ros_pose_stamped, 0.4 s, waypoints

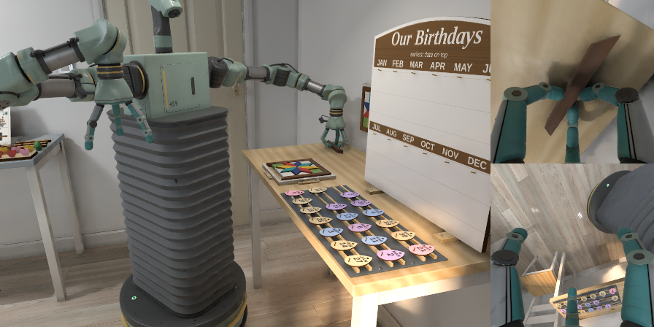R 275 -352 258, 0 0 -100, 0 100 0, 142, tips 0 -82 147, 71 41 147, -71 41 147. L 349 680 7, 0 1 -100, -27 96 1, 25, tips 0 20 132, 19 -10 133, -18 -9 133. Base. Camera 1110 -810 468, -63 71 -31, 75 66 -4
right_pose: {position: {x: 0.2753, y: -0.3523, z: 0.2584}, orientation: {x: 0.000, y: -1.000, z: 0.000, w: 0.001}}
right_gripper: {position: 0.1421}
right_thumb: {thumb_x: 0.0000, thumb_y: -0.0818, thumb_z: 0.1467}
right_index: {index_x: 0.0707, index_y: 0.0408, index_z: 0.1467}
right_middle: {middle_x: -0.0707, middle_y: 0.0408, middle_z: 0.1467}
left_pose: {position: {x: 0.3489, y: 0.6803, z: 0.0073}, orientation: {x: 0.138, y: -0.990, z: -0.003, w: 0.000}}
left_gripper: {position: 0.0251}
left_thumb: {thumb_x: 0.0000, thumb_y: 0.0200, thumb_z: 0.1322}
left_index: {index_x: 0.0192, index_y: -0.0104, index_z: 0.1329}
left_middle: {middle_x: -0.0177, middle_y: -0.0091, middle_z: 0.1325}
base: {forward: 0.0000, left: 0.0000, turn_left: 0.000}

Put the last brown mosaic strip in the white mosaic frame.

right_pose: {position: {x: 0.2752, y: -0.3526, z: 0.2583}, orientation: {x: 0.000, y: -1.000, z: 0.000, w: 0.001}}
left_pose: {position: {x: 0.3488, y: 0.6802, z: 0.0167}, orientation: {x: 0.134, y: -0.991, z: 0.001, w: 0.000}}
left_gripper: {position: 0.0104}
left_thumb: {thumb_x: 0.0000, thumb_y: 0.0199, thumb_z: 0.1313}
left_index: {index_x: 0.0150, index_y: -0.0086, index_z: 0.1311}
left_middle: {middle_x: -0.0151, middle_y: -0.0094, middle_z: 0.1320}
base: {forward: 0.0005, left: 0.0002, turn_left: 0.001}
